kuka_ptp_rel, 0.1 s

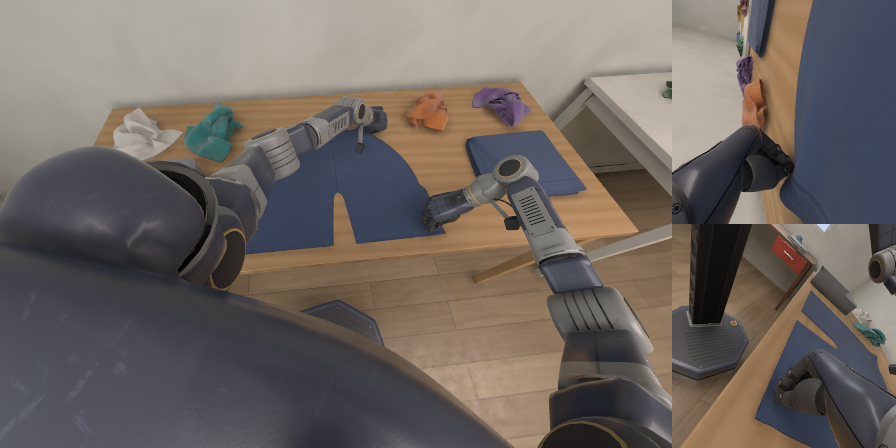R joints 22 57 -69 54 88 -91 -98, 488 -83 817, 0 0 -100, -57 82 0, 0, tips 14 43 126, 22 52 126, 4 50 126, -12 47 122, -28 49 109. L joints 19 64 -68 25 73 -27 -71, 775 253 819, 47 39 -79, -60 80 4, 0, tips 14 -53 122, 22 -50 125, 3 -52 127, -12 -47 122, -28 -49 110. Torso joints 579. Base. Head 29 63. Camera 88 30 1420, 40 22 -89, 48 -88 0

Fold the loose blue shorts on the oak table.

R: PTP_REL {A1 -0.06, A2 0.12, A3 0.19, A4 0.20, A5 0.14, A6 -0.14, A7 0.20}
R: SET_thumb({thumb_x 2.1, thumb_y 12.9, thumb_z -9.0})
R: SET_index({index_x -0.8, index_y -7.4, index_z -4.2})
R: SET_middle({middle_x 0.9, middle_y -3.6, middle_z -2.1})
L: PTP_REL {A1 0.16, A2 0.09, A3 -0.17, A4 0.38, A5 -0.34, A6 -0.15, A7 0.55}
L: SET_thumb({thumb_x 1.2, thumb_y -10.7, thumb_z -5.2})
L: SET_index({index_x -1.4, index_y 4.8, index_z -2.1})
L: SET_middle({middle_x 0.1, middle_y 1.1, middle_z -2.9})
